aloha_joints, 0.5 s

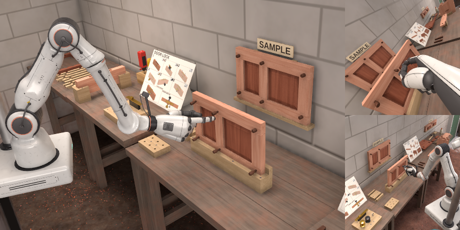R joints 4 30 131 7 -63 105, 711 48 267, 69 66 -29, 66 -74 -11, 0, tips 46 111 134, 41 156 172, 8 57 91, -14 54 83, -31 53 77. Torso joints 560. Base. Camera 367 -1382 1044, 16 87 -46, 97 -23 -10
[0.066, 0.523, 2.292, 0.126, -1.107, 1.836, 0.00, 0.046, 0.111, 0.134, 0.041, 0.156, 0.172, 0.008, 0.057, 0.091, -0.014, 0.054, 0.083, -0.031, 0.053, 0.077, 0.560, 0.000, 0.000, 0.000]

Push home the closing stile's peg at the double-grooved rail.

[-0.026, 0.543, 2.248, 0.210, -1.075, 1.800, 0.00, 0.047, 0.111, 0.134, 0.041, 0.156, 0.172, 0.008, 0.057, 0.091, -0.014, 0.053, 0.084, -0.031, 0.053, 0.077, 0.560, 0.000, 0.000, 0.000]
